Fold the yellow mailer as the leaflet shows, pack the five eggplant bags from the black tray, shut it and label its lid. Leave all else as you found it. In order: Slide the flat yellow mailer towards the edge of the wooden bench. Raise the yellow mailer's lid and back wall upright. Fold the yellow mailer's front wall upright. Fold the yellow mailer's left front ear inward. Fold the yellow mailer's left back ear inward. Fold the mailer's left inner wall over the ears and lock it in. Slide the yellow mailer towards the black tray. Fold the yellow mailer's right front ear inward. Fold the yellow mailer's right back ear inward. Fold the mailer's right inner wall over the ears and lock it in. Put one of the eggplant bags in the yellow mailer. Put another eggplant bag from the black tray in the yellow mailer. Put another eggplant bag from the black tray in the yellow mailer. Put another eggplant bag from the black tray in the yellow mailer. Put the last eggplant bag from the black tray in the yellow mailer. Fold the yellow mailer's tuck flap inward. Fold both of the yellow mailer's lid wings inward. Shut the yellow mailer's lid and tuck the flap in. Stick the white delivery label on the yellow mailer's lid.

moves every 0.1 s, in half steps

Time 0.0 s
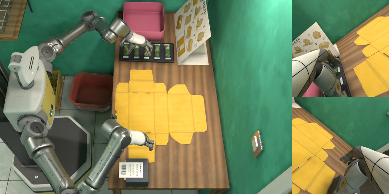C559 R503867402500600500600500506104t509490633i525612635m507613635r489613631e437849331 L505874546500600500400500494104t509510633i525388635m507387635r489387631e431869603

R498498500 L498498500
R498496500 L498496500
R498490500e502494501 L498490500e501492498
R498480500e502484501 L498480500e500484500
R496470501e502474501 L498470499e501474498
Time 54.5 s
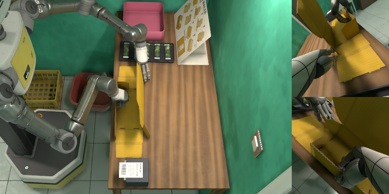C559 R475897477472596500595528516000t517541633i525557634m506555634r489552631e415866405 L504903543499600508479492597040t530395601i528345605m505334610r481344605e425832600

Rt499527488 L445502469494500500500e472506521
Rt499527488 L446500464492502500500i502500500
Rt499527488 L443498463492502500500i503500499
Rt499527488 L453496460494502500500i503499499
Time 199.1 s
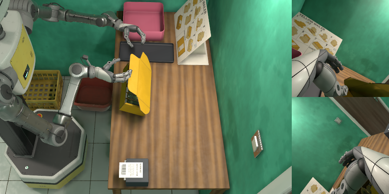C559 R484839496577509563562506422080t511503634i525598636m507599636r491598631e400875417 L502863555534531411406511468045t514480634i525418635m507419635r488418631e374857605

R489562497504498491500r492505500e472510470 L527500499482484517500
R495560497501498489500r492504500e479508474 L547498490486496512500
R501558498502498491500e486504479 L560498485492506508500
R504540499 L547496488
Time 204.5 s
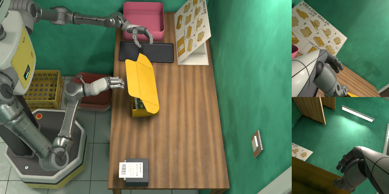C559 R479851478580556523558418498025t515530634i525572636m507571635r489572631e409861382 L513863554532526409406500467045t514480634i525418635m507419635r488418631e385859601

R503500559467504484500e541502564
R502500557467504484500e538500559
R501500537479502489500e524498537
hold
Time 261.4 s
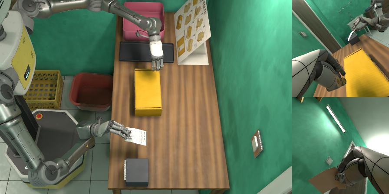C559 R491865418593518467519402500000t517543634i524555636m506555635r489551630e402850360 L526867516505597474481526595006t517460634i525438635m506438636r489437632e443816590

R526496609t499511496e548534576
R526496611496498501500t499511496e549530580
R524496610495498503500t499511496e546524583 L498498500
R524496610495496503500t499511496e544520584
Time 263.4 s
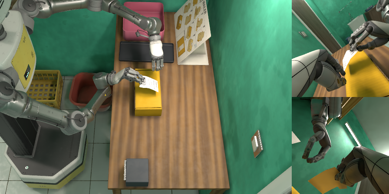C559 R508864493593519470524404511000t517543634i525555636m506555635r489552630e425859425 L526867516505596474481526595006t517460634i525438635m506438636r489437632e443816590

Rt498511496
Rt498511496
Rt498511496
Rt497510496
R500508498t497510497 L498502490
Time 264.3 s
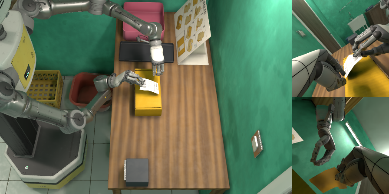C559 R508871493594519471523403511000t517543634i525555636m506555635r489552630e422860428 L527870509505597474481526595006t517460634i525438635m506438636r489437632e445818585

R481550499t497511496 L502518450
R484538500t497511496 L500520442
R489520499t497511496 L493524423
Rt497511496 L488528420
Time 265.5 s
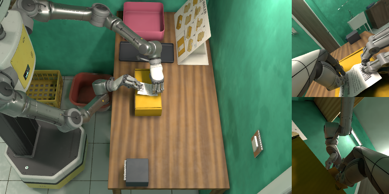C559 R505879493594519471523403511000t517542634i525555636m506555635r489552630e419863431 L527882489505597475481526595002t518456633i525438636m506438636r489437632e449825571

Rt498506498i500497499m500498499 Lt499508502
R498496499t500500499i500499500m500499500
R498494499t500499500i500501500m500501500r500501500 Lt498509503
R499492496 Lt498509503
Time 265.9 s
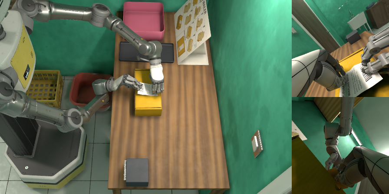C559 R505879493594520471524403511000t517540635i525555636m506555635r489552630e419863430 L527882488505597475481526595003t517457633i525438636m506438636r489437632e449825571

R497492497t500500499i500502500m500502500r500502500 Lt498510503
R497494497t500500499i500502500m500502500r500502500
R497494497t500497499i500505500m500505500r500505500 Lt498511503
R497492497t499494499i500511500m500510500r500512501 Lt498512503
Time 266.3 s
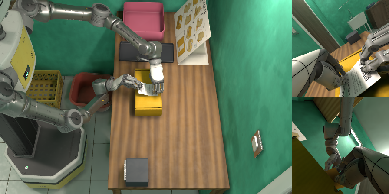C559 R505878493594520471523403511004t516537635i525557636m506558635r489555630e419863430 L527882488505597475481526595003t517457634i525438636m506438636r489437632e450825571

R497492497t499491499i500511500m500511500r500512501 Lt498512503
R497494497t499493499r500510501 Lt498513503
R497494497t499496499r500505500 Lt498514503
R493494496
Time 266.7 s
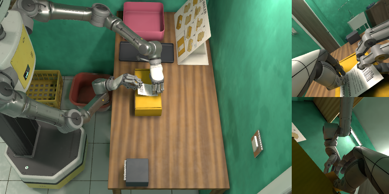C559 R505877493594519471523403511026t515526634i525568636m506568635r489568631e420862429 L527882488505597474481526595003t517458634i525438635m506438636r489437632e450825571

R488496495t500501499 Lt497515503
R485496498t501504499
R481494499t501506499 Lt497516503
R480494501t501507499
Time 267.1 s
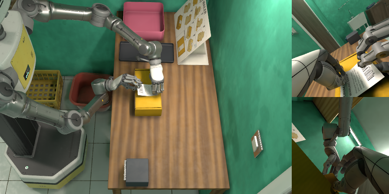C559 R504877492594519471523403511028t514524634i525568636m506568635r489569631e419863428 L527882488505597474480526595003t517458634i525438636m506438636r489437632e449825571

R478494502t501508499 Lt497517503
R482494501t501508499e500500494
R479494499t501507499e500500492 Lt497518502
R469496500t501507499
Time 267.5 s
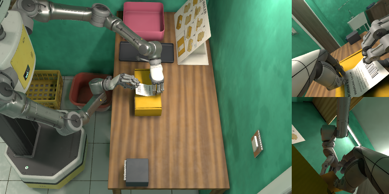C559 R501876492594519471523403511023t515529634i525568636m506568635r489569631e419863427 L527882488505597474481526595004t517458634i525438636m506438636r489437632e450825570

R458502498 Lt497518503
R452518500t501506499 L497516503t497518503
R456536497 Lt497515503
R460548498
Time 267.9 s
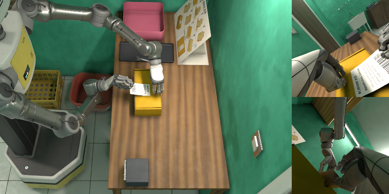C559 R492879492594519471523403511017t516535633i525568636m506568635r489569631e415866425 L527882488505597474481526595006t517461634i525438636m506438636r489437632e450825570

R472556497t500499500
R492560500t500498500 Lt497515503
R508558500
R522544498t499497501
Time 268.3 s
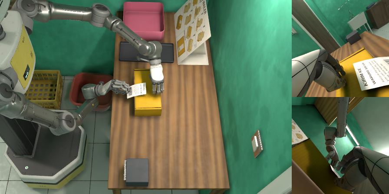C559 R489891492594519471523403511019t516533633i525568636m506568635r489569631e410869431 L527882488505597474481526595006t517460634i525438635m506438636r489437632e450825570

R522526498
R514510498t500498501
Lt497516504
R501500498
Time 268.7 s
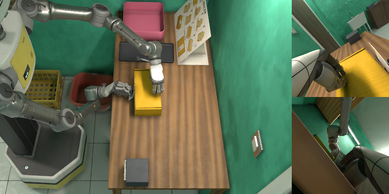C559 R492895492594519471523403511022t515530634i525568636m506568635r489569631e410869434 L527882488505597474481526595006t517460634i525438636m506438636r489437632e450825570

hold
hold
hold
Rt500502500i500498500m500498500r500498500 Lt497516502
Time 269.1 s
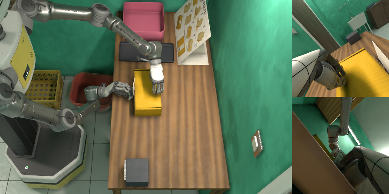C559 R492895492594519471523403511022t515530635i525568636m506568635r489569631e410869434 L527882488505597474481526595005t517460635i525438636m506438636r489437632e450825570

Ri500495500m500495500r500495500
hold
Ri500493499m500495500r500495500
Ri500492499m500495500r500495500
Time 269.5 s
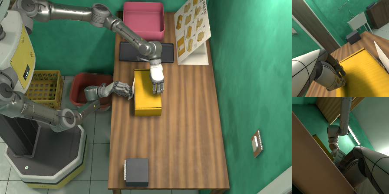C559 R492895492594519471523403511019t515529635i525566636m506563635r489563631e410869434 L527882488505597474481526595005t517460634i525438636m506438636r489437632e450825570

Ri500492499m500495500r500495500
Ri500492499m500495500r500495500
Ri499491499m500495500r500495500
Rt501506499i499495499m500500499r500495500
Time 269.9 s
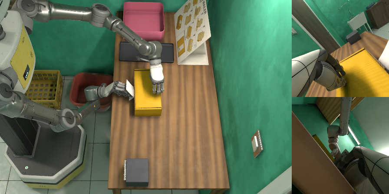C559 R492895492594519471523403511016t515528635i526562637m506557636r489557631e410869434 L527882488506597474481526595006t517460634i525438636m506438636r489437632e450825570

Rt501511497i498494497m500500499
Rt502513497i498493497m500500499
Rt501512497
Rt501511498i499494498
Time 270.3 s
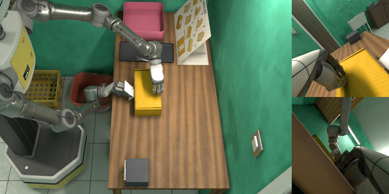C559 R492895492594519471523403511012t515531634i525561636m506558635r489554631e410869434 L527882488506597474481526595006t517460634i525438636m506438636r489437632e450825570

Rt501510498 Lt497516502
Rt501511498i499494498
Rt501512497
R502500500t501513497i499493497m500499499
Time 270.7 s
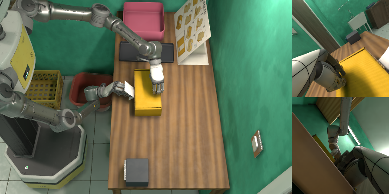C559 R492895492594519471523403511011t515532634i525561636m506558635r489554631e410869434 L527882488506597474481526595006t517460634i525438636m506438636r489437632e450825570

R500498498t501514496i499492497m500498499
R500498498t501512497
R500498498t501511497 Lt497515503
R498500499t500509498i499493498m500498500
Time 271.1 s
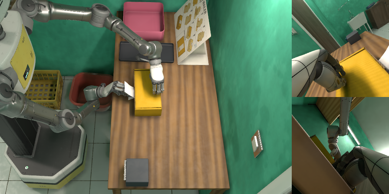C559 R491895492594519471523403511005t516537633i525559635m507557634r489554631e409869433 L527882488506597474481526595006t517460634i525438636m506438636r489437632e450825570

R496500499t500508498m500497499
R494498500t500507499i499493498r500499500
R491496498t499507498m500496498
R489496499t499506498i499494498r500498500 Lt497515504
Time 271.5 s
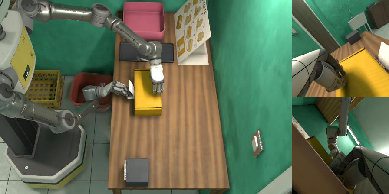C559 R490894492594519471523403511000t517541633i524555634m507555633r489553631e409869432 L527882488505597474481526595006t517460634i525438636m506438636r489437632e450825570

R489496499t499504499
R489494499t498501500i500499500m499498500 Lt497514503
R489496499t498501500
Rt498502500i500499500r500499500
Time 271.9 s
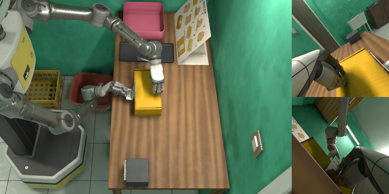C559 R488894492594520471524403511000t517540633i524555635m506554634r489552631e408870431 L527882488505597474481526595005t517460634i525438636m506438636r489437632e450825570

R498498499t498503499i500498499
Rt498502500i500498500 Lt497515503
Rt498503499m500498499
Rt497503499 Lt497516503
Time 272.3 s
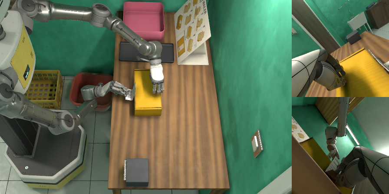C559 R488893492594519471523403511000t517540634i525555635m506553634r489551631e408870431 L527882488505597474481526595005t517460634i525438636m506438636r489437632e450825570

Rt497504499i500497499m500497499
R501500498t497504499 Lt497516502
Rt497505499
Rt497505498
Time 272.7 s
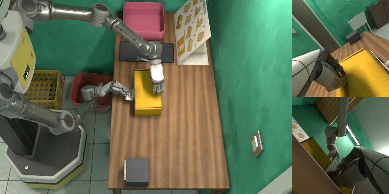C559 R488894492594519471523403511000t517540634i525554635m506553634r489551631e408870431 L527882488505597474481526595005t517460634i525438636m506438636r489437632e450825570

R500500500t497505498
Rt497505498
Rt497505498
R498498499t497507498i499497499m500497499
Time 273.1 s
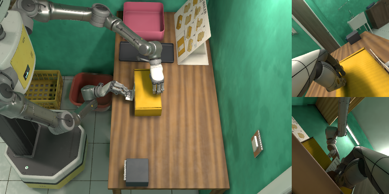C559 R488894492594519471523403511000t517540633i525554635m506553634r489551631e408870431 L527882488505597474481526595006t517460634i525438636m506438636r489437632e450825570

R498496499t497507498
R495494497t496507498
R493488498t496507498
R487476499t496507498i499496499 Lt497515503
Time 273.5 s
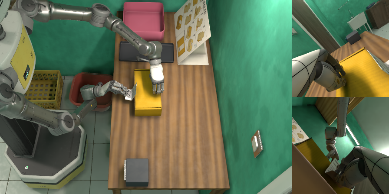C559 R487892492594520471524403511000t517540634i525554635m506552634r489551631e408870430 L527882488505597474481526595006t517460634i525438636m506438636r489437632e450825570

R481458499t496507498e512496472
R481444499t496508498e516492467
R489436497t496509497
R501428498t496510496i499495498m500497498
